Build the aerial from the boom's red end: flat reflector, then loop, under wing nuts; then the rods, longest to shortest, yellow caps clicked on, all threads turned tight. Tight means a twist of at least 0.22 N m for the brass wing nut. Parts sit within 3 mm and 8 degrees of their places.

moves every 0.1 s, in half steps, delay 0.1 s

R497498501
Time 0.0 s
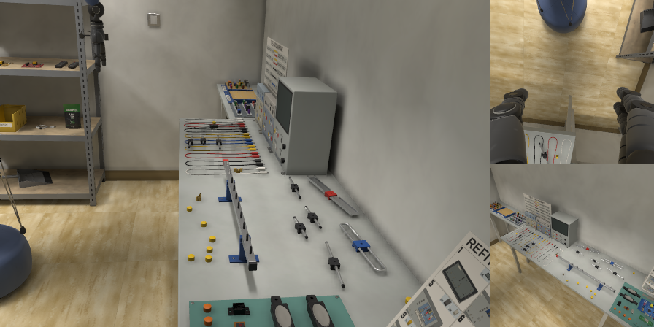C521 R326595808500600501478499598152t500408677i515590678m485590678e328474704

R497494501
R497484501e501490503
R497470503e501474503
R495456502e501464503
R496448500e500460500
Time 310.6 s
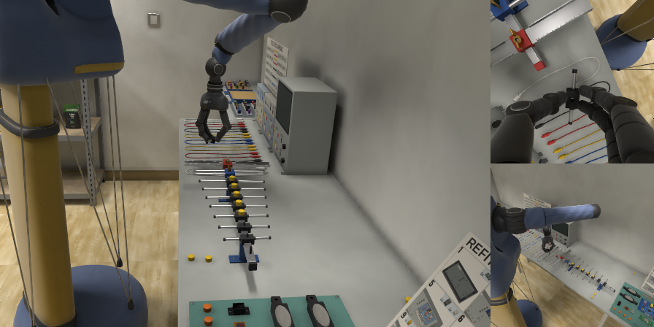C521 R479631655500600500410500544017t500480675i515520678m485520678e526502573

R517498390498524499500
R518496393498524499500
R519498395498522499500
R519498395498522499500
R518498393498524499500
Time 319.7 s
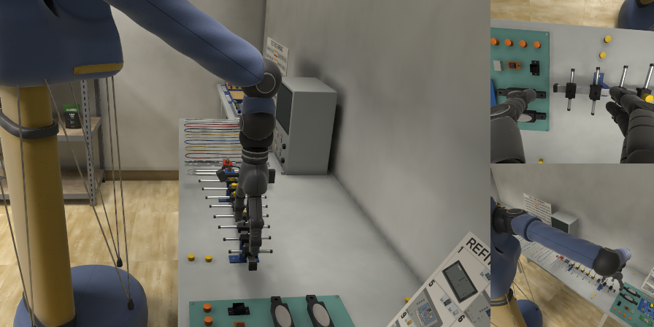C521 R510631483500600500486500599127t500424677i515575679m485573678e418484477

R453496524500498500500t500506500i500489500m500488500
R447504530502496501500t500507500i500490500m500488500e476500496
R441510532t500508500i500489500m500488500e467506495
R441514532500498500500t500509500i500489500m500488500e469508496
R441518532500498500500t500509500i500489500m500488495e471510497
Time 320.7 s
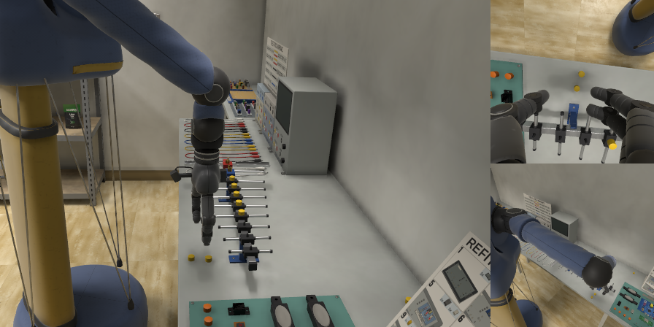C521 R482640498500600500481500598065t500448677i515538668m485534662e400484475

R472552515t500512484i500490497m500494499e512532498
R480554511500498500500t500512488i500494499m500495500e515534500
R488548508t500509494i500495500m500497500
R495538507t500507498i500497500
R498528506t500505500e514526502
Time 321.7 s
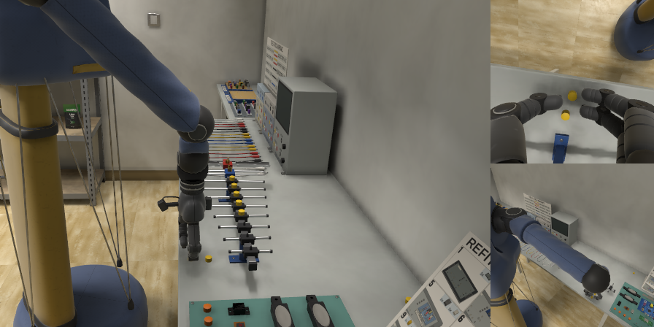C521 R474661502500600500478500598025t500475658i515523660m485523660e402495475

Rt500501501i500500501m500501501
Rt500501501
hold
R502498501
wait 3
R498502504
R497506503
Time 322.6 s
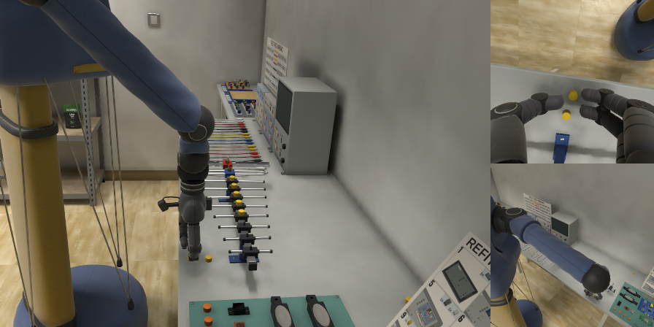C521 R475661502500600500478500598024t500476659i515523660m485523661e402495475

R498508504
R501508503
R501508503
R498508504
R498508504
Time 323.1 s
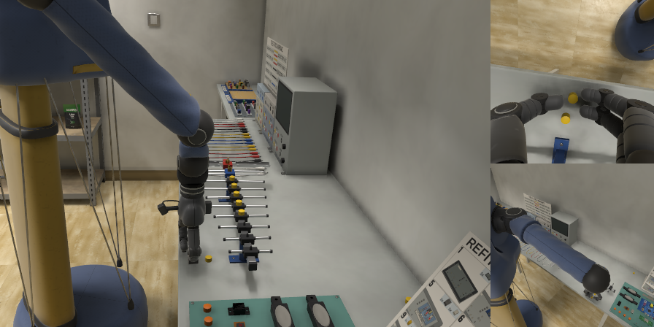C521 R474663502500600500478500598024t500476659i515523660m485523661e403497475

R499508502
R501508503
R501508503
R499508502
R499508502
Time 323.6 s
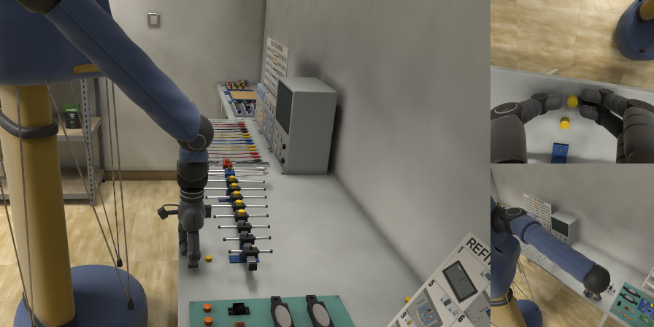C521 R474666502500600500478500598024t500476659i515523660m485523661e405499475

R499496502
hold
R501498503
hold
hold
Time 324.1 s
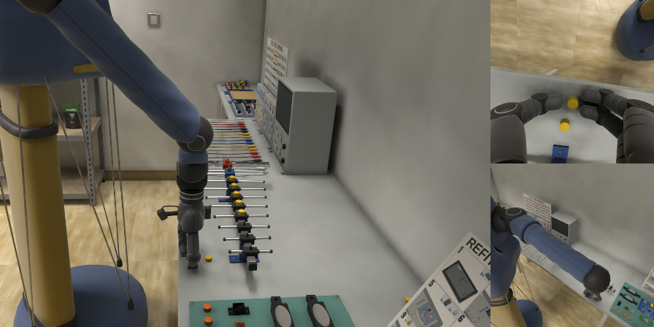C521 R474667502500600500478500598025t500475659i515523660m485523660e405499475

hold
Rt500503500i500496500m500496500
Rt500505500i500495500m500495500
Ri500495500m500495500
Rt500504500i500495500m500495500
Rt500503500i500495500m500495500
Rt500503500i500495500m500495500
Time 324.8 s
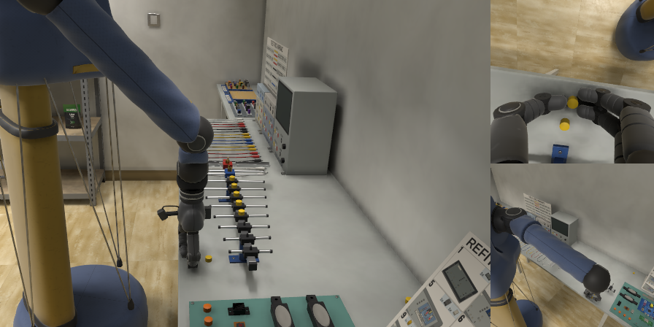C521 R474667502500600500478500598014t500480659i515517660m485518660e405499475

Rt500504500i500494500m500495500
Rt500499500i500494500m500500499
Ri500494499
Rt500502499i500500499m500498499
Rt500505498i500500499m500496499
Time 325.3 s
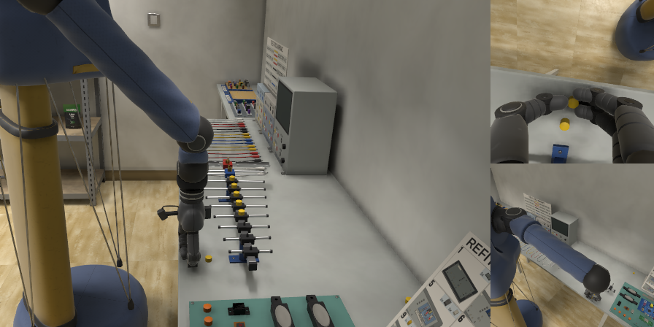C521 R474667502500600500478500598007t500481659i515508660m485515660e405499475

Rt500504498
Ri500498499m500496499
R501488503500498500500t500502499
R501478503500494500500
R501464503500482500500i500499499
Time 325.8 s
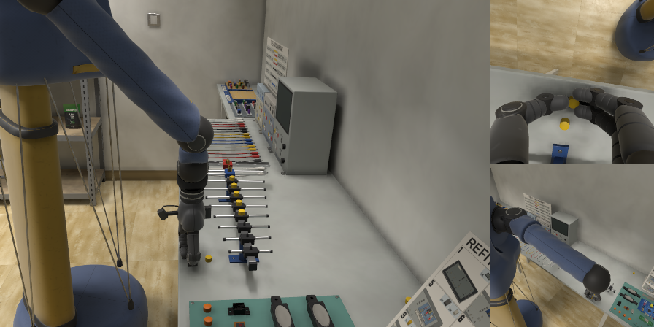C521 R474666502500600500477500597005t500484658i515509660m485514660e405498475

R505450504500470500500
R514434508500462500500e515454500
R528422511500460500500m500496498e516450502
R547416517500458500500t500503499e534450506
R569418522499458502500i500498499m500495497e551460508
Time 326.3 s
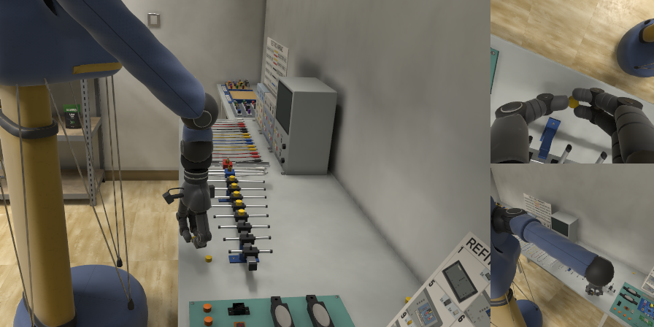C521 R478651503500600500451500587005t500484658i515509659m485514661e406485475

R586432527499460502500e569472511
R598448530500460500500e576486514
R598464530500462500500e584500517
R590482528500468500500e583508519
R559504520500480500500e567514515
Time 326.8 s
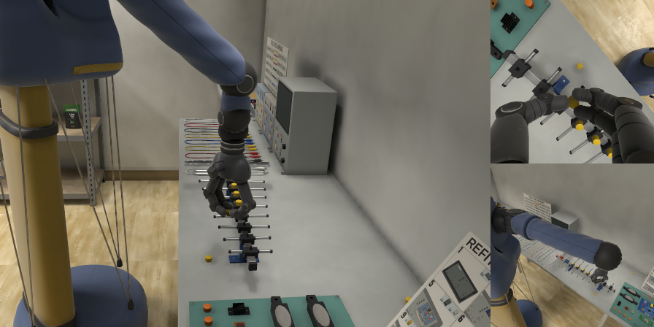C521 R501635509500600500421500562004t500484659i515509659m485513660e423478478

R523522512498492499500
R505516504
hold
R496496500500500500500
hold
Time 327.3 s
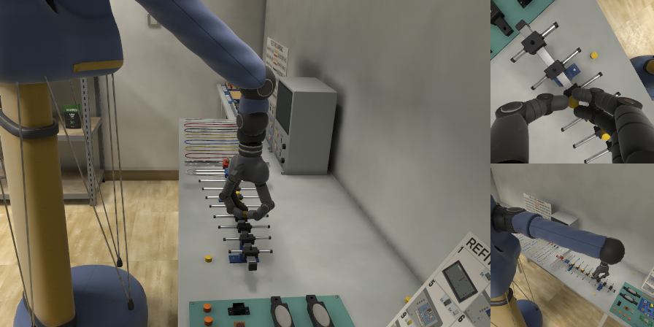C521 R509638512500600499416500554004t500484659i515509659m485513660e432480480

R500498500i500499500
R500502500
R497506501
R497508501
R499508502
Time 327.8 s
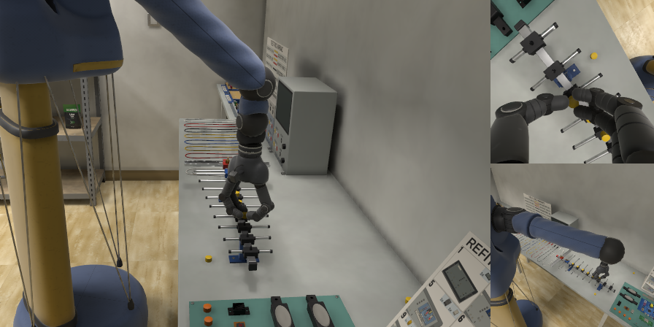C521 R509639512500600500416500554005t500484659i515509660m485513660e433480481

R499508502
R499508502
R499508502
R498508504
R497508503
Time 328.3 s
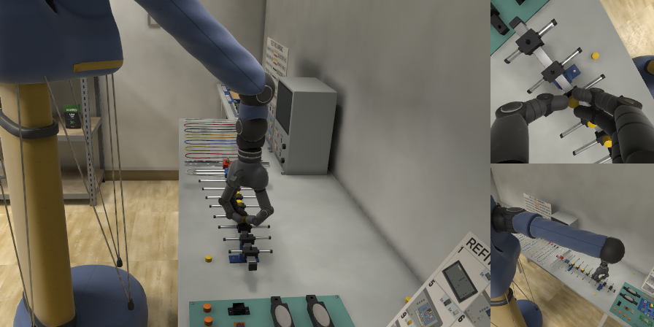C521 R509642512500600500416500554005t500484659i515509660m485513660e435481481

R497508501
R499508502
R499508502
R499496502
R497494501
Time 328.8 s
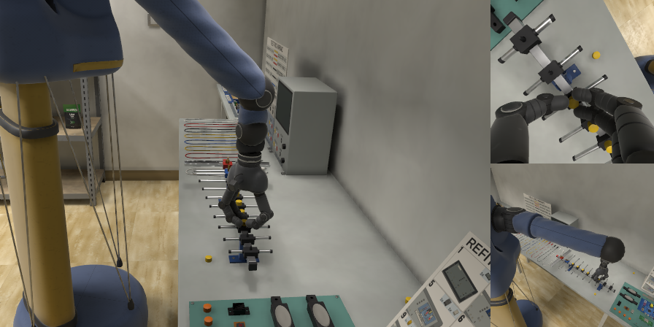C521 R509644512500600500416500554004t500484658i515509659m485513659e436481482

hold
hold
hold
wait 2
R497498503t500501499i500499500m500498499
Rt500499500i500501500m500501500
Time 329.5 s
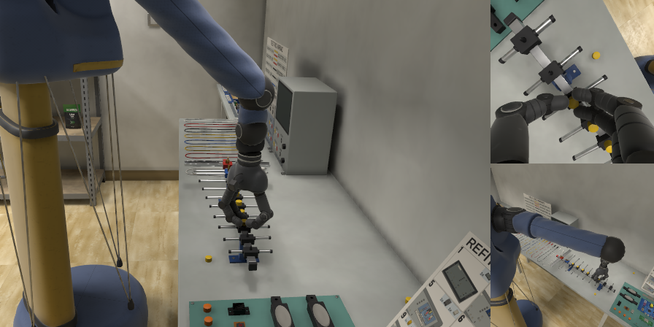C521 R509644512500600499416500554004t500484659i515509660m485513660e436481482

Rt500498500i500502500m500502500
R497496501t500497500i500504500m500503500
R497494501t500496500i500505500m500504500
R497484503t500495500i500510500m500506500
R498474504t500498500
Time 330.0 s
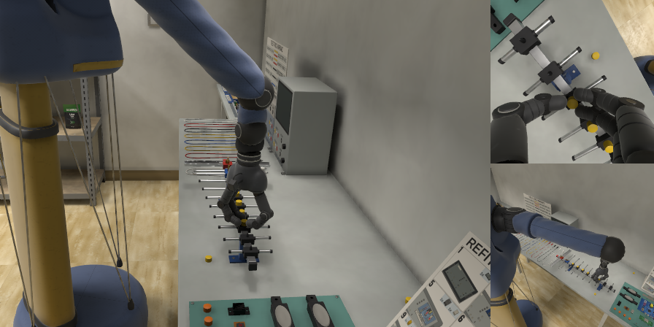C521 R508644512500600499416500554011t500480659i515512660m485516660e436481482

R494474504
R491480507
R485488511
R479496515e494506498
R485504511
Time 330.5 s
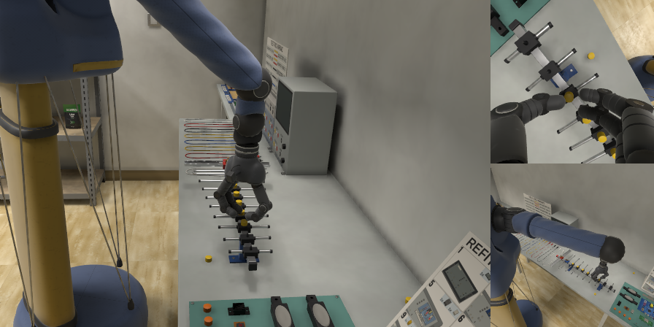C521 R506639513500600499416500554020t500477659i515520660m485521660e432478481

R491510505
R497516503
R499520502
R499520502
R497522503
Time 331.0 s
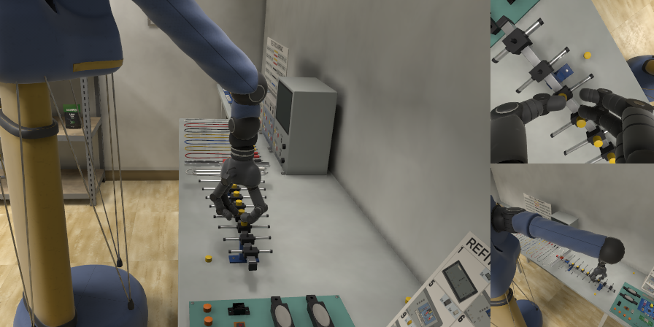C521 R505642515500600499416500554018t500480656i515520660m485521660e433480481

Rt500496505
R497516501t500495507
Rt500494508
Rt500493509
R495512502t500489511i500503500m500502500
R493502501501508503500t500488511
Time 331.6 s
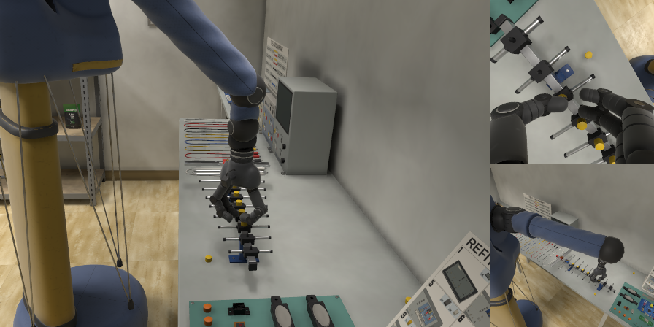C521 R505643515501600499416502554016t500482653i515520660m485521660e433480481

R489492495501516503500t500487512e489508495
R473478480501530503500t500487510e459502490
R452466465502544501500t500489507e435490484
R428460453502550501500t500495502e406490481
R419466449502548501500t500505495e409484484
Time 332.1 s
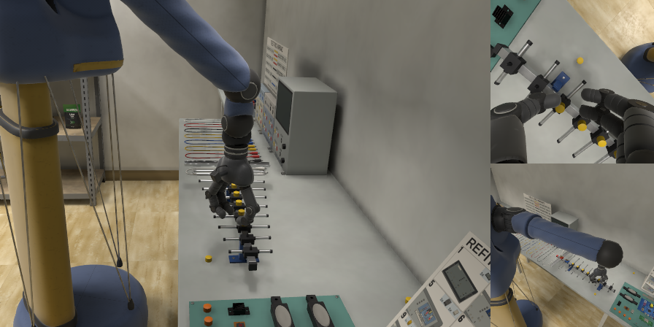C521 R499639510500600499430501571031t500468665i515523660m485523660e423479478

R437522463500536500500t500508493e454514492
R467576480500524500500e507550499
R492602492e538566503
R503596499e546558504
R501570503
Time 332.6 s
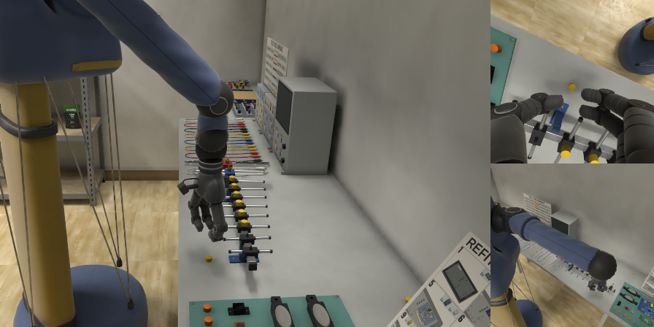C521 R486649502500600500453500588025t500475659i515523660m485523660e413485476

R497540503498502499500
R495514502
hold
hold
hold
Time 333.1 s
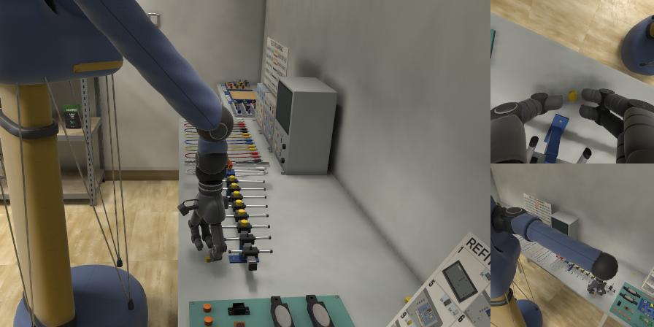C521 R486660502500600500454500589025t500475659i515523660m485523660e418490477

hold
hold
R498500504
R498504504
R500506504
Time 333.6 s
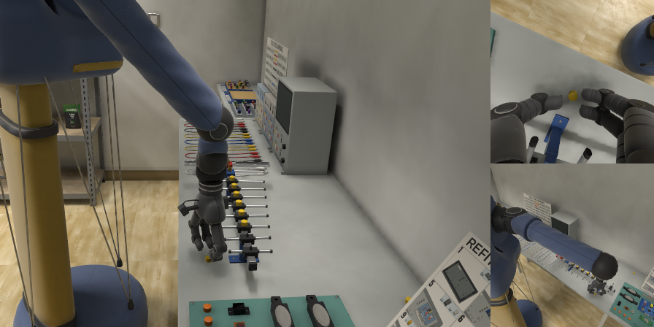C521 R486661502500600500454500589025t500475659i515523660m485523660e418491477

R501508503e512514503
R501508503e510514502
R499508502e507514503
R499506502e510514502
R498508504
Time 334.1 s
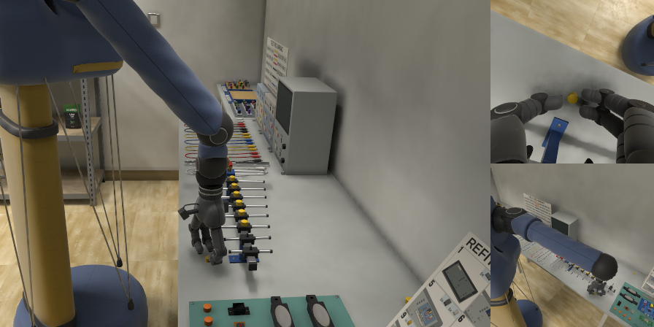C521 R486663502500600500454500589025t500475659i515523660m485523660e419493477

R500508504
R499504502
R499508502
R499508502
R499508502
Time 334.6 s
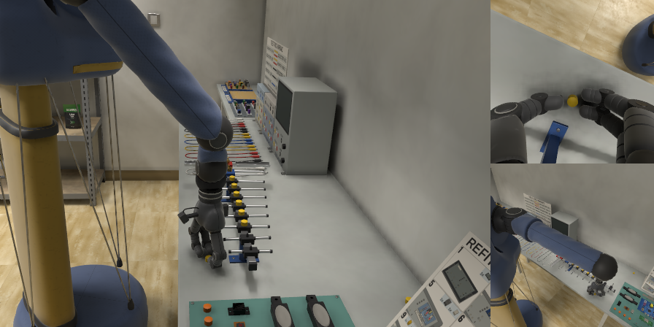C521 R486666502500600500454500589025t500475659i515523660m485523660e420494477

R499508502
R499496502t500499500
Rt500501500i500498500m500499500
Rt500503498i500497499m500497499
Ri500497499
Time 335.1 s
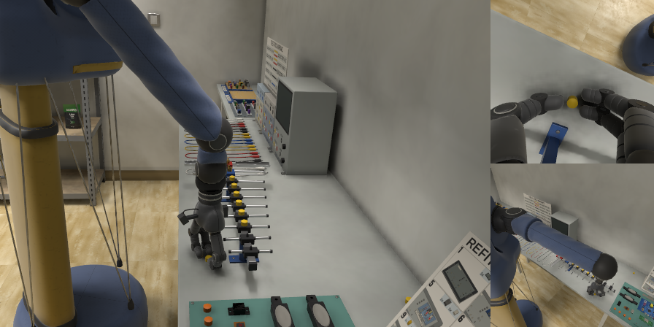C521 R486667502500600500454500589025t500475658i515523659m485523660e421495478

Rt500503499
hold
Rt500503502i500497501m500497501
hold
Rt500503501i500497501m500496501
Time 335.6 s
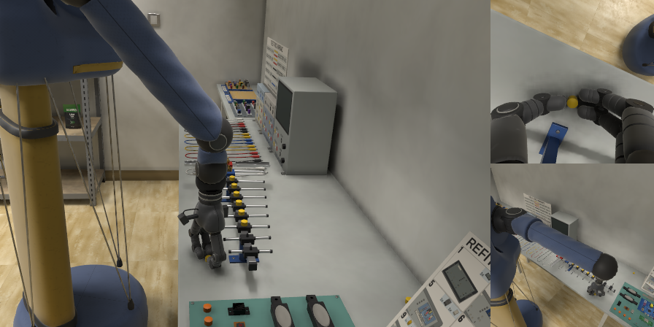C521 R486667502500600500454500589016t500480658i515519659m485519659e421495478

Rt500504501i500496501m500496501
Ri500496500m500495500
Rt500504500i500495500m500495500
Rt500499500i500495500m500500499
Ri500495500
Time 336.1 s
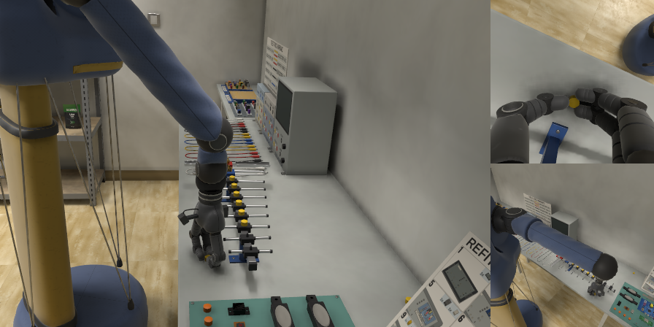C521 R486667502500600500454500589007t500484659i515513660m485514661e421494478

Ri500495500m500501500
Rt500501499i500500499m500499500
Rt500503498i500500499m500497499
Rt500504498
R499494502t500503499m500498499
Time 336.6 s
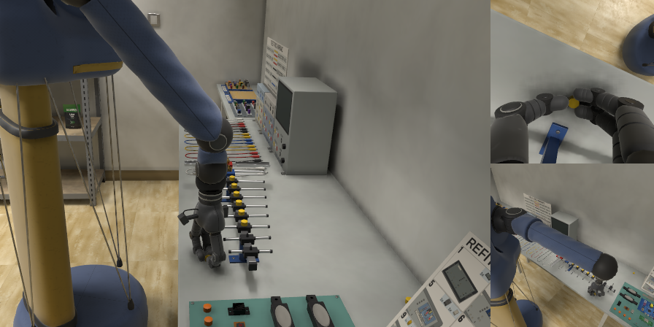C521 R486667502500600500454500589006t500484658i515511660m485514660e421495478

R499486502i500498499
R499474502
R499456502
R500436504502496501500m500498499e484472496
R501418503502490501500e476460496
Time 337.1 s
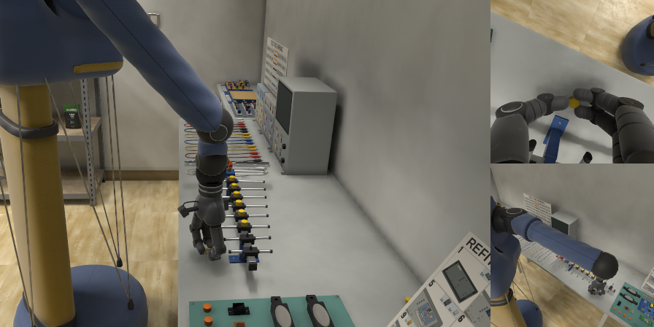C521 R486660502500600500454500589005t500484658i515510660m485514660e419491477

R501404503500484500500t500503499m500497499e479446498
R508390501499474502500i500498499e478440500
R524392499499464502500
R558418491500462500500
R588456486500462500500i500497499
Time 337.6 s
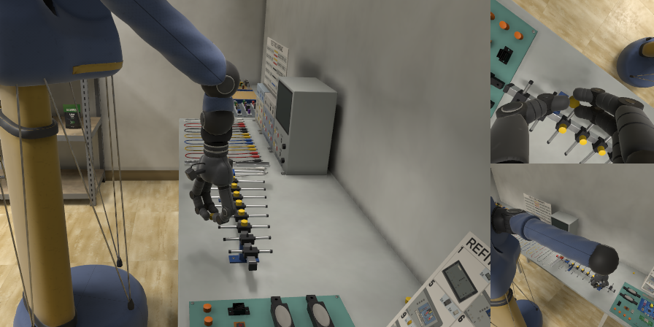C521 R490633501500600500434500575005t500484658i515510660m485514660e411475477

R601502485499462502500e591512516
R590530485499466502500e595530517
R555536492500478500500
R522526498499490497500
R502512501
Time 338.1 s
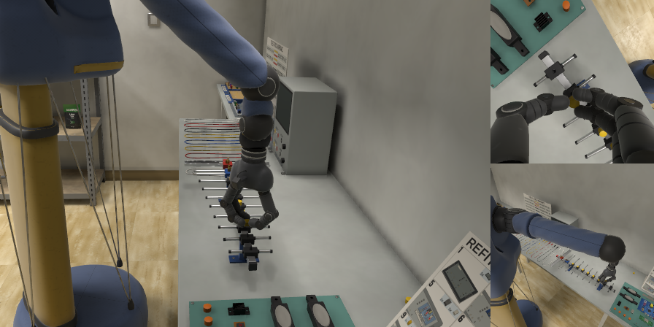C521 R511637497499600500416499554004t500484658i515510660m485514660e430475480

hold
Rt500503499m500496498
R499498502500500500500
hold
R502504501
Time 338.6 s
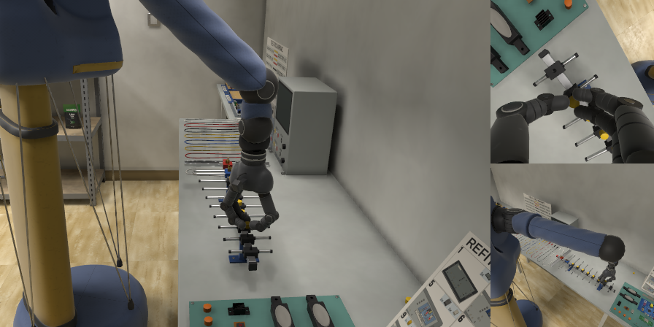C521 R511637497500600500415500553004t500484658i515510660m485514660e431476481

R499506502
R499506502t500502500i500499500m500497499
R499506502
R498506504t500502499
R498508504
